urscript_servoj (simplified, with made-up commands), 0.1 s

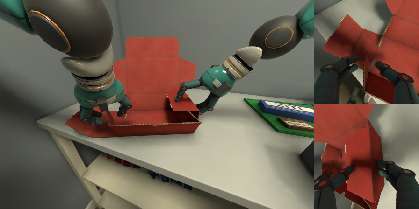R joints 104 60 -118 104 -79 13 -31, 516 -102 898, 32 53 -78, 4 -83 -55, 57, tips 0 -40 145, 12 33 146, -12 36 147. L joints 100 46 -104 120 -124 79 38, 456 140 893, 49 22 -84, 41 -91 0, 40, tips 0 29 146, 12 -28 146, -12 -28 147. Torso joints 482. Base. Head 0 28. Camera 199 0 1065, 88 0 -47, 0 -100 0
right: servoj([1.8114, 1.0430, -2.0510, 1.8172, -1.3860, 0.2232, -0.5385])
right: rq_move(139)
right: set_thumb([0.000, -0.040, 0.145])
right: set_index([0.012, 0.033, 0.146])
right: set_middle([-0.012, 0.036, 0.147])
left: servoj([1.7529, 0.8092, -1.8109, 2.0954, -2.1708, 1.3857, 0.6676])
left: rq_move(175)
left: set_thumb([0.000, 0.029, 0.146])
left: set_index([0.012, -0.028, 0.146])
left: set_middle([-0.012, -0.028, 0.147])
set_torso([0.482])
set_base([0.000, 0.000, 0.0000])
set_head([0.0017, 0.4876])

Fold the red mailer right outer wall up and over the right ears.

right: servoj([1.8106, 1.0404, -2.0519, 1.8148, -1.3867, 0.2232, -0.5376])
right: rq_move(143)
right: set_thumb([0.000, -0.039, 0.146])
right: set_middle([-0.012, 0.034, 0.147])
left: servoj([1.7527, 0.8059, -1.8097, 2.0965, -2.1685, 1.3963, 0.6863])
left: set_thumb([0.000, 0.028, 0.145])
set_base([0.000, 0.000, 0.0001])
